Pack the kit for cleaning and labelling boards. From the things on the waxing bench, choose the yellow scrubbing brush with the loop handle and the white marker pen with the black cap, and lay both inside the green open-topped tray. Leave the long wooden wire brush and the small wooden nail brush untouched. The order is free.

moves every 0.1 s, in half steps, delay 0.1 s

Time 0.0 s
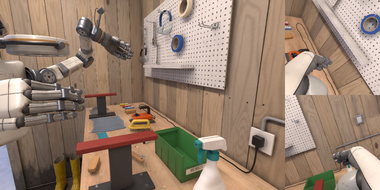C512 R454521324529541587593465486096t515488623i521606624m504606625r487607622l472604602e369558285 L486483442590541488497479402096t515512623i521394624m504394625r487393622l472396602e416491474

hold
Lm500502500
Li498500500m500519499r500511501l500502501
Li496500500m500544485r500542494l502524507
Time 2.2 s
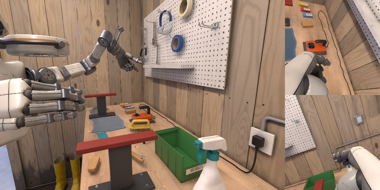C512 R454521324529541587593465486096t515488623i521606624m504606625r487607622l472604602e369558285 L497509460582557495523459412072t515512623i515395624m506457574r490460566l478461560e420505476

L528608533484482523500e521540495
L526612526488484523500e520540492
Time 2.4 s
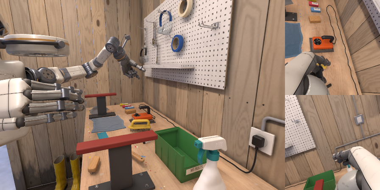C512 R454521324529541587593465486096t515488623i521606624m504606625r487607622l472604602e369558285 L501521464577564497532456416072t515512623i515395624m506457574r490460566l478461560e422510476

L522616518490486525500e524546490
Re500498500 L520614507493488524500e527542483
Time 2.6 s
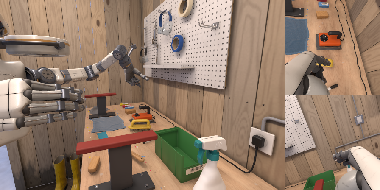C512 R454521324529541587593465486096t515488623i521606624m504606625r487607622l472604602e369558285 L503534466571570498541456420072t515512623i515395624m506457574r490460566l478461560e425515475

L517612500495488524500e532538479
L515608493501490523500e533540474
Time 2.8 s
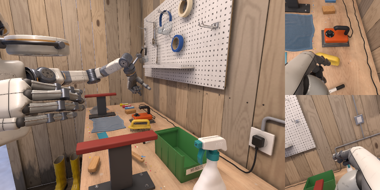C512 R454521324529541587593465486096t515488623i521606624m504606625r487607622l472604602e369558285 L505546466565576499548459423072t515512623i515395624m506457574r490460566l478461560e428519472

L514608488504494522500e531534473
L510596485506496522500e531530471
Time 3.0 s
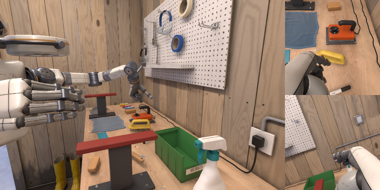C512 R454521324529541587593465486096t515488623i521606624m504606625r487607622l472604602e369558285 L506559464558582502553464423072t515512623i515395624m506457574r490460566l478461560e431523469

L509584484509496519500e533524467
L508576481512498518500e532520466
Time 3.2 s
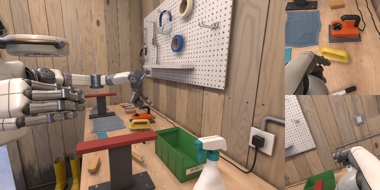C512 R454521324529541587593465486096t515488623i521606624m504606625r487607622l472604602e369558285 L507568463552586506557471423072t515512623i515395624m506457574r490460566l478461560e435526466

L509562484514500515500e529516467
L509550484515502510500e528512468
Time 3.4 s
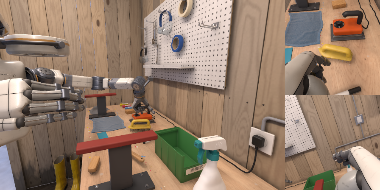C512 R454521324529541587593465486096t515488623i521606624m504606625r487607622l472604602e369558285 L507575461546588510558478422072t515512623i515395624m506457574r490460566l478461560e438528462

L509540487516502509500e525508469
L510530490517502507500e521504471
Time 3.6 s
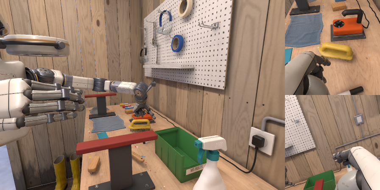C512 R454521324529541587593465486096t515488623i521606624m504606625r487607622l472604602e369558285 L508580460544589515558485420072t515512623i515395624m506457574r490460566l478461560e441528458

L510522493515504506500e519502474
L509514494515504503500e516502477
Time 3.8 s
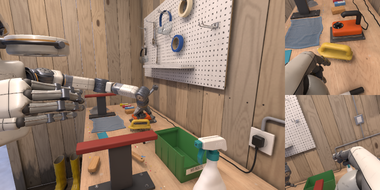C512 R454521324529541587593465486096t515488623i521606624m504606625r487607622l472604602e369558285 L509583459542589520557491418072t515512623i515395624m506457574r490460566l478461560e444529455

L509508494513502502500e512502479
L508506496509502501500e512500484
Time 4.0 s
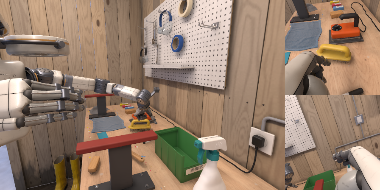C512 R454521324529541587593465486096t515488623i521606624m504606625r487607622l472604602e369558285 L510583459541588524556496417072t515512623i515395624m506457574r490460566l478461560e445529453

L508504499507502500500e509498487
L506502499506502499500
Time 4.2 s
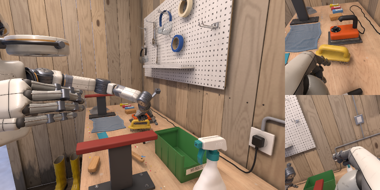C512 R454521324529541587593465486096t515488623i521606624m504606625r487607622l472604602e369558285 L511584458541587526556499417072t515512623i515395624m506457574r490460566l478461560e446529451

hold
L500500500502500501500
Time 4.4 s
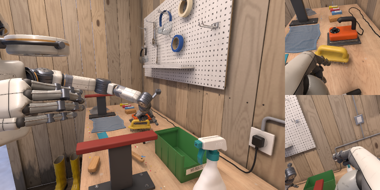C512 R454521324529541587593465486096t515488623i521606624m504606625r487607622l472604602e369558285 L512584459542587527555500417072t515512623i515395624m506457574r490460566l478461560e446529451

hold
hold
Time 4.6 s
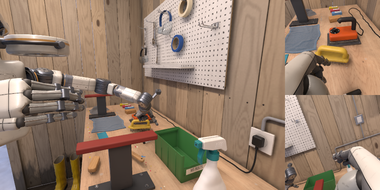C512 R454521324529541587593465486096t515488623i521606624m504606625r487607622l472604602e369558285 L512584459541587528555500417072t515512623i515395624m506457574r490460566l478461560e447529451

L500518500t500498501i500504501
L500538500t500488501i500517501
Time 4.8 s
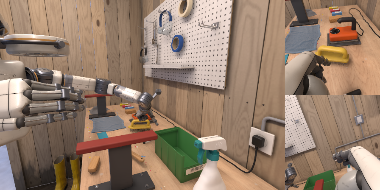C512 R454521324529541587593465486096t515488623i521606624m504606625r487607622l472604602e369558285 L512585459541587528555500417071t515512623i515396624m506457574r490460566l478461560e447529450

L500558500
L500570500t500487501i500513500
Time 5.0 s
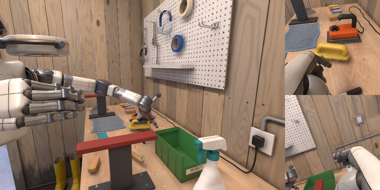C512 R454521324529541587593465486096t515488623i521606624m504606625r487607622l472604602e369558285 L512591459541587528555500417057t515504625i515409625m506457574r490460566l478461560e447532449

L500568500i500513500
L500560500t500495499i500513501
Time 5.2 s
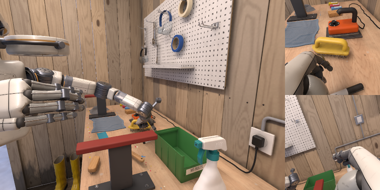C512 R454521324529541587593465486096t515488623i521606624m504606625r487607622l472604602e369558285 L512599459541587528555500417047t515497625i515414625m506457574r490460566l478461560e447535446

L498544499t500491499i500506500
L498530499t500490500i500505500
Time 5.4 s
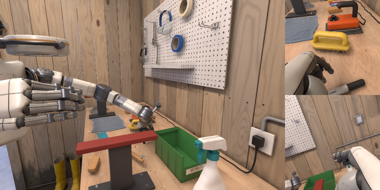C512 R454521324529541587593465486096t515488623i521606624m504606625r487607622l472604602e369558285 L512604458541587528555500417040t515494625i515422626m506457574r490460566l478461560e448538444

L500514500t500490500
Lt500498500i500504500
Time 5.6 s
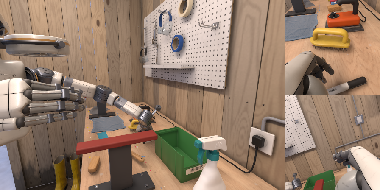C512 R454521324529541587593465486096t515488623i521606624m504606625r487607622l472604602e369558285 L512606458541587528555500417033t515488625i515424625m506457574r490460566l478461560e448539443

L500500500t501485498i502518496m500500498r500500498l501500498
Lt500497500i499500500m500500501r501500500l501500500
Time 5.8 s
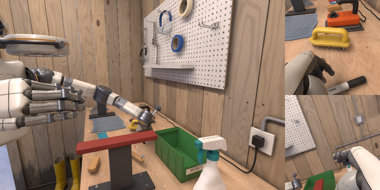C512 R454521324529541587593465486096t515488623i521606624m504606625r487607622l472604602e369558285 L512606458541587528555500417028t515485624i516428625m506457574r490460566l478461559e448539443

Lt500499500i499498500m500500501
L500504500t499503501i498490502r500500501l500500501
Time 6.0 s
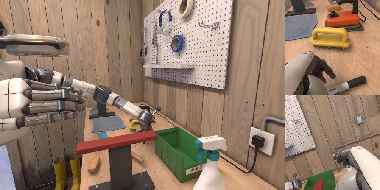C512 R454521324529541587593465486096t515488623i521606624m504606625r487607622l472604602e369558285 L512606458541587528555500417024t515481624i515429625m506457574r491460566l479461559e448539443

L500510500500502500500
L501512498t500499500i500498500
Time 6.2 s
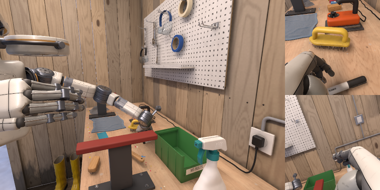C512 R454521324529541587593465486096t515488623i521606624m504606625r487607622l472604602e369558285 L512607458542587527555500416027t515483625i515425626m506457574r490460566l479461559e448539442

L501512498
L501512498500502497500
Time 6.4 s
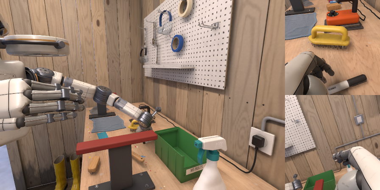C512 R454521324529541587593465486096t515488623i521606624m504606625r487607622l472604602e369558285 L512609458542587527555500416027t515482625i515425625m506457575r490460566l479461559e448540441

L500510500
L500510500500502500500
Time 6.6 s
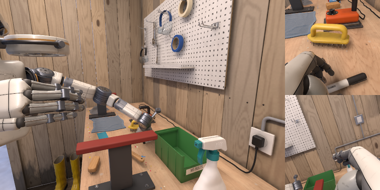C512 R454521324529541587593465486096t515488623i521606624m504606625r487607622l472604602e369558285 L512610458543586527554499416026t515482624i515425625m506457575r490460566l479461559e447540442

L500512500
L500512500
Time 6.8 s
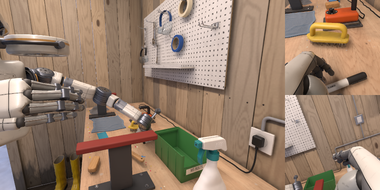C512 R454521324529541587593465486096t515488623i521606624m504606625r487607622l472604602e369558285 L512611458543586526553500415026t515482624i515424625m506457575r490460566l479461559e447541441

L500510500
L500510500
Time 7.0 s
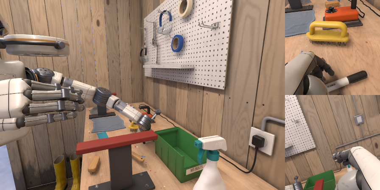C512 R454521324529541587593465486096t515488623i521606624m504606625r487607622l472604602e369558285 L512612458543586527553500415026t515482624i515424625m506457575r490460566l479461559e447541440

L500512500
L500512500
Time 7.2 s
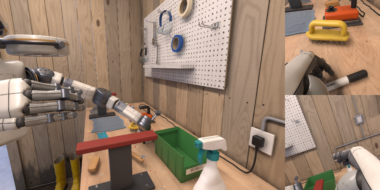C512 R454521324529541587593465486096t515488623i521606624m504606625r487607622l472604602e369558285 L512613458543586527553500415026t515482624i515424625m506457575r490460566l479461559e447542439

L500512500
L500510500
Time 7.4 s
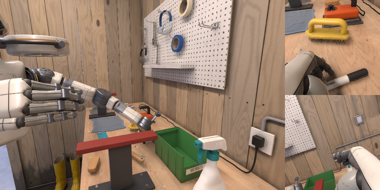C512 R454521324529541587593465486096t515488623i521606624m504606625r487607622l472604602e369558285 L512614458543586527553500415026t515482624i515425625m506457575r490460566l479461559e448543438

L500500500
hold
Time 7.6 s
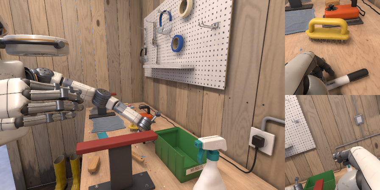C512 R454521324529541587593465486096t515488623i521606624m504606625r487607622l472604602e369558285 L512614458543586527553500415026t516482624i515425625m506457575r490460566l479461559e447543439

Lt499500500
hold
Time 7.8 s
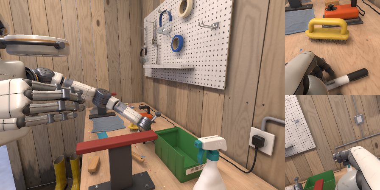C512 R454521324529541587593465486096t515488623i521606624m504606625r487607622l472604602e369558285 L512614458543586526553500415026t515482624i515425625m506457575r490460566l479461559e447542439

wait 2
L502500501t500489500i500510500
Lt500488500i500511500
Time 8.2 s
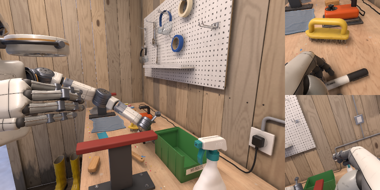C512 R454521324529541587593465486096t515488623i521606624m504606625r487607622l472604602e369558285 L512614458543586526553500415026t515482624i515425625m506457575r490460566l479461559e447542439

L500502500t500488500i500511500
Lt500489500i501511500
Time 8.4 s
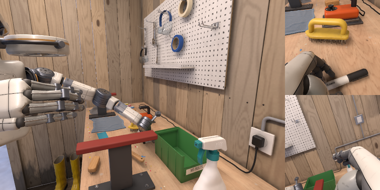C512 R454521324529541587593465486096t515488623i521606624m504606625r487607622l472604602e369558285 L512614458543586526553500415013t516473625i515433625m506457574r490460566l479461559e448542439

L500502500t499496499i500505499m500500499r500500499
Lt500490497i501511497m500500497r500500497l501499498
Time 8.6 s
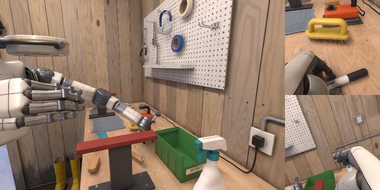C512 R454521324529541587593465486096t515488623i521606624m504606625r487607622l472604602e369558285 L512614458543586526553500415006t516468625i516438626m506457574r490460566l479461559e448543439

Lt500483494i502516494
Lt500487496i501511497m500500497r500500497l501500497
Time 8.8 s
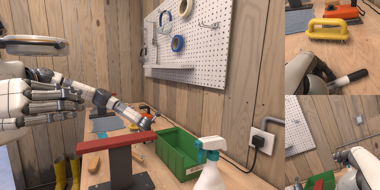C512 R454521324529541587593465486096t515488623i521606624m504606625r487607622l472604602e369558285 L512614458543586526553500415005t516467624i516440625m506456573r490460565l479461558e448543438

Lt500492498i501506499m500500497r500500497l501500498
Li501506498m500500497l500500498
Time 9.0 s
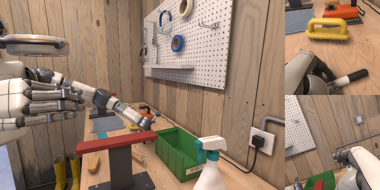C512 R454521324529541587593465486096t515488623i521606624m504606625r487607622l472604602e369558285 L512614458543586526553500415004t516467624i516440625m506456571r490460563l479461557e448543438

Lt500491497i501508497m500500497r500500497l500500498
Lt500492498i501507498m500500497r500500497l500500498
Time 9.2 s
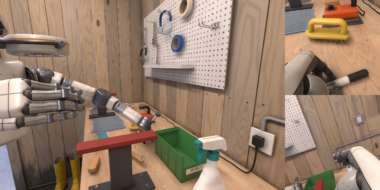C512 R454521324529541587593465486096t515488623i521606624m504606625r487607622l472604602e369558285 L512614458543586526553500415004t516467624i516440625m506456569r490460561l479460556e448543438

Lm500500497l500499498
L500494500m500500497r500499497l500499498
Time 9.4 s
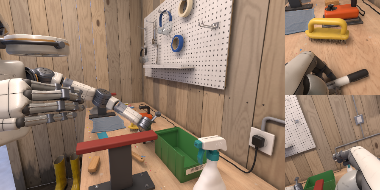C512 R454521324529541587593465486096t515488623i521606624m504606625r487607622l472604602e369558285 L512614458543586526553500415004t516467624i516440625m506456568r490460560l479460554e448543438

L501482498t500490497i501509497m500500497l500499498
L501466498t500492498i501507498m500500497l500499498
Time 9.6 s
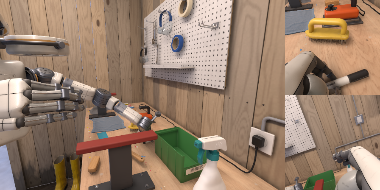C512 R454521324529541587593465486096t515488623i521606624m504606625r487607622l472604602e369558285 L512613458543587526553500415004t516467624i516439625m506456566r490460558l478460553e448542440

L501450496500502500500r500499499
L503438495498510499500m500499498l500499499
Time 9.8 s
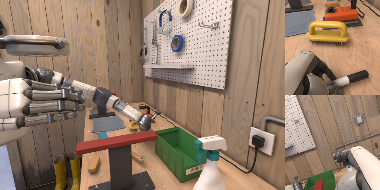C512 R454521324529541587593465486096t515488623i521606624m504606625r487607622l472604602e369558285 L512609458543587526553500415004t515467624i516439625m506456564r490459557l478459552e447539443

L506432492495522497500t501492498r500499499
L505430489492532497500t501491497i501509497r499499499
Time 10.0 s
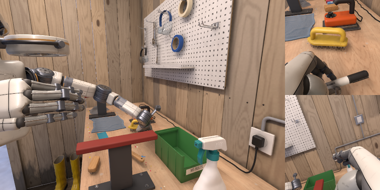C512 R454521324529541587593465486096t515488623i521606624m504606625r487607622l472604602e369558285 L513602457545586523548498413004t515467624i515439625m506456563r490459557l478458551e446534449

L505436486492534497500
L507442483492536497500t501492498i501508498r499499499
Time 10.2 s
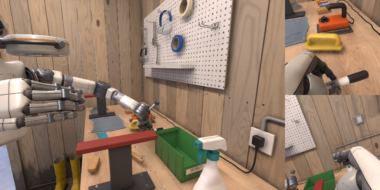C512 R454521324529541587593465486096t515488623i521606624m504606625r487607622l472604602e369558285 L513594455548587515537495407005t515467624i515439625m506455563r490458556l478458551e443530456

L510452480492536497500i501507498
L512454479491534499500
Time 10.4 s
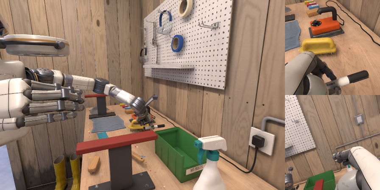C512 R454521324529541587593465486096t515488623i521606624m504606625r487607622l472604602e369558285 L514588453550586505524492403004t515466624i516440625m506455563r490458556l478458551e440527460

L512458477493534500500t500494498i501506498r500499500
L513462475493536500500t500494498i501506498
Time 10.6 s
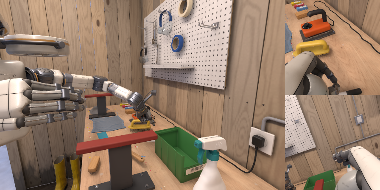C512 R454521324529541587593465486096t515488623i521606624m504606625r487607622l472604602e369558285 L515583450551586496511489401000t516460622i517446623m506455563r489457556l478458551e438524463

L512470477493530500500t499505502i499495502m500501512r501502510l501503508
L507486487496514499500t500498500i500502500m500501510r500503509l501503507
